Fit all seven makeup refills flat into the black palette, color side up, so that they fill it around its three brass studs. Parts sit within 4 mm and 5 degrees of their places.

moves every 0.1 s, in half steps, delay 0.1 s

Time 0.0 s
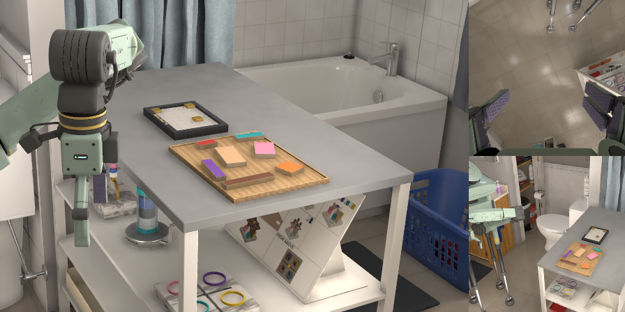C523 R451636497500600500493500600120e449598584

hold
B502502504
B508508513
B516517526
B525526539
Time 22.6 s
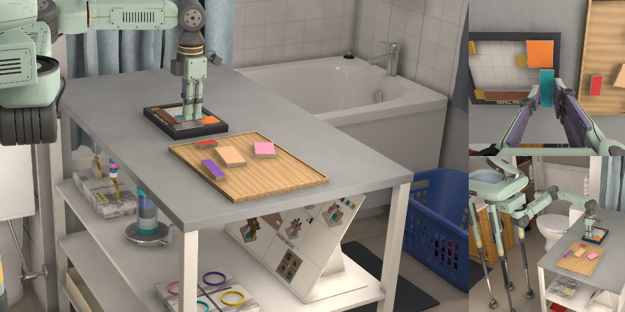C523 R476672716500600500547500412024e389613693

hold
hold
R500500500
R500502500
R500508500
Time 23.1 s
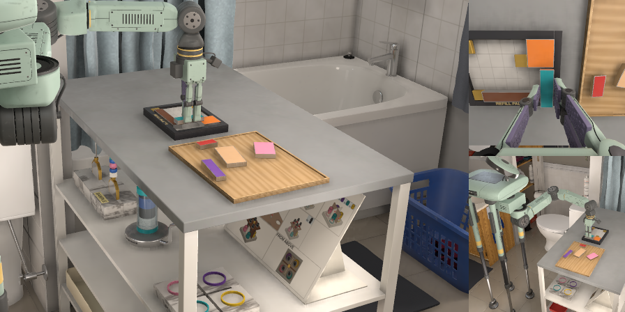C523 R477673716500600500547500412024e389613693

R499516498502498499500
R499520498
R500520500
R500516500
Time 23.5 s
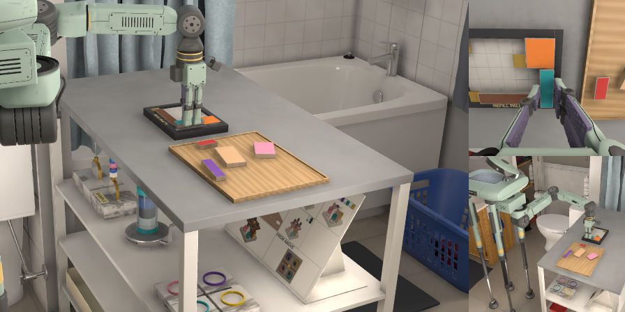C523 R477676716500600501548500412024e389614693

R500512500
hold
hold
R500502500501500502510
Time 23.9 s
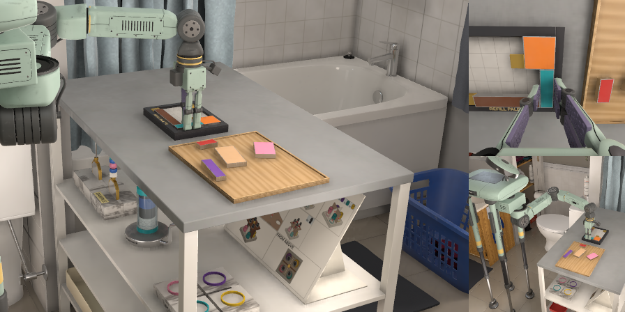C523 R477678716500600501548500412024e389615693

R500502500501500502507
hold
hold
R499492498
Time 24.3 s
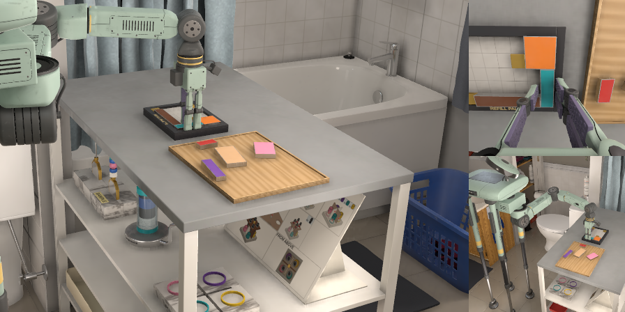C523 R476678716500600501548501412031e389615693

R499474498
R505462490500500500505
R514466471500498500500
R527478448
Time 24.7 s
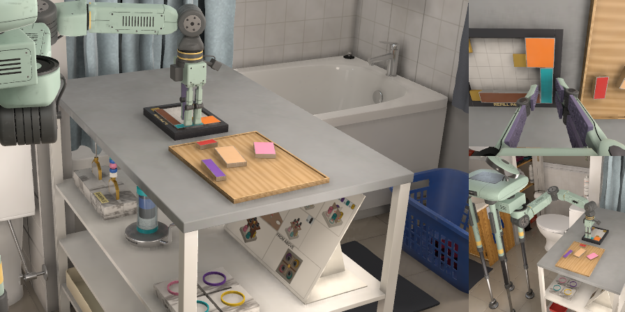C523 R477673715500600501548501412034e390612692

R536484431500496500500
R540490422499494498500
R540498422498494499500
R535504434498496501500
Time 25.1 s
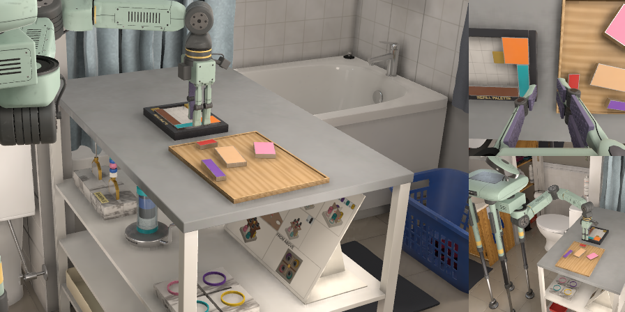C523 R484670701500600501551501414036e395608692

R527506448498496501500
R516510468
R506514486
R503514497
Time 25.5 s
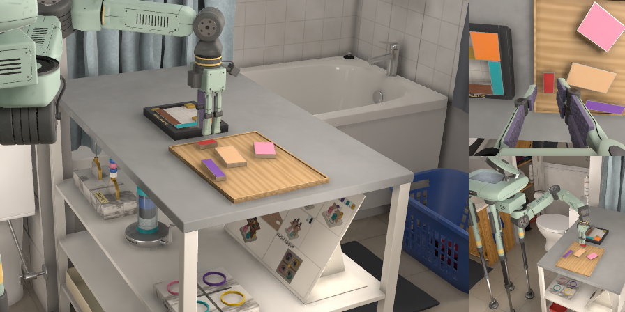C523 R489672692500600500553500415036e398608692

R500508500
hold
hold
hold
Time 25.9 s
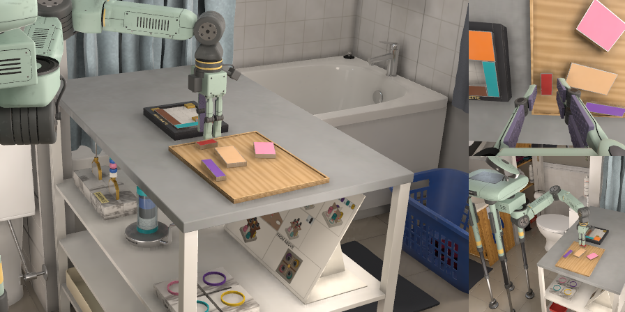C523 R489673691500600500553500415036e398609692

R500518500e502516506
R501534502502500501500
R501538502
R500524500500500500484
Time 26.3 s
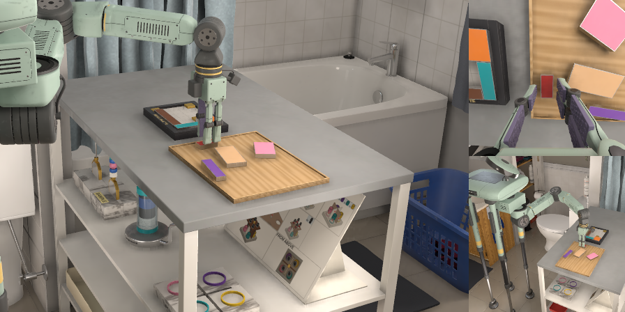C523 R489678692499600501553501415036e399612693

R498510501
hold
R500500500
hold
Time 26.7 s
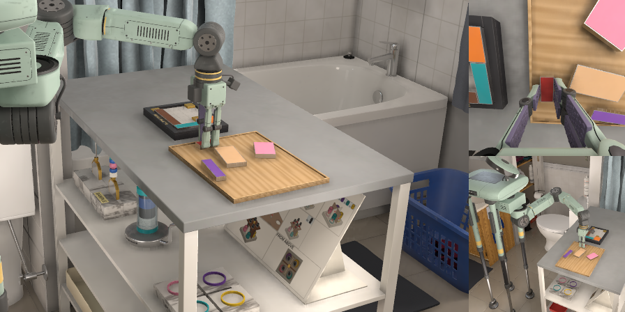C523 R489680692500600500553500415024e399612694

hold
R500496500500500500495
R500480500
R499464504500498500500
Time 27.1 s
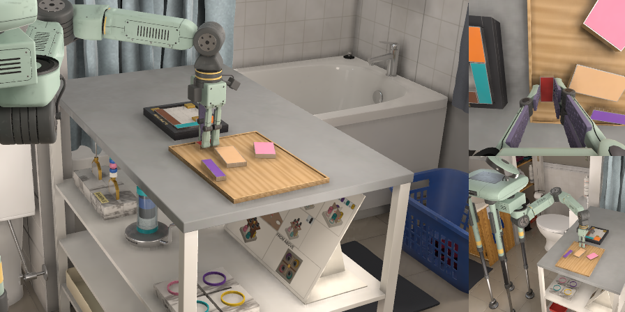C523 R489678691500600500553500415024e399612693

R495464520500484500500
R490474538500466500500
R484482561500446500500
R481484576502434499500
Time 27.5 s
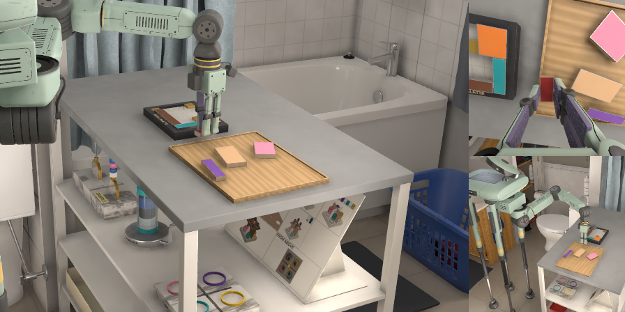C523 R487672699500600500570500429024e397608692

R480488583502430499500
R479490585500428500500
R480494583500428500500
R479496583502426499500
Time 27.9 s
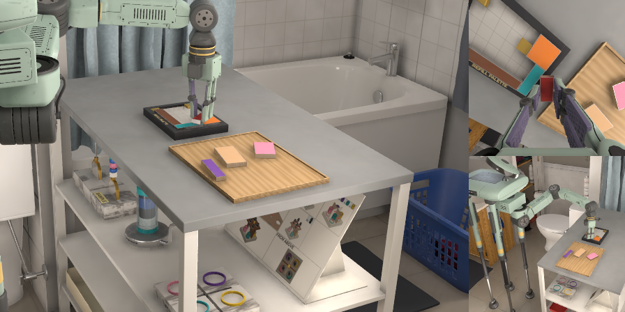C523 R483670716500600499596500472024e396607692

R480500583502428499500
R480500583502430499500
R482502580500432500500
R481506572500438500500
